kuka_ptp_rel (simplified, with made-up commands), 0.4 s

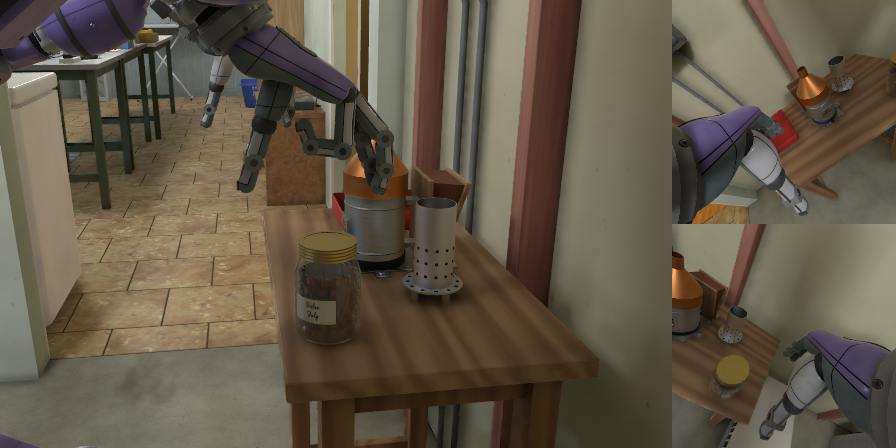R joints 131 8 -95 124 -122 100 -65, 412 80 195, 0 0 -100, 100 0 0, 96, tips 15 -12 123, 24 105 124, 6 106 125, -10 40 67. L joints -15 51 70 124 78 -74 -4, 335 482 184, 0 0 -100, -100 0 0, 96, tips 15 12 123, 21 -106 124, 4 -106 125, -13 -107 122. Torso joints 262. Base. Camera 385 -495 343, 8 95 -32, 100 -8 0

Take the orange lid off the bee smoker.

R: PTP_REL {A1 0.00, A2 -0.05, A3 0.00, A4 -0.05, A5 0.01, A6 0.01, A7 -0.01}
L: PTP_REL {A1 0.01, A2 0.00, A3 -0.01, A4 -0.06, A5 0.02, A6 0.02, A7 -0.05}
SET_base({forward 0.0, left 32.8, turn_left 0.00})
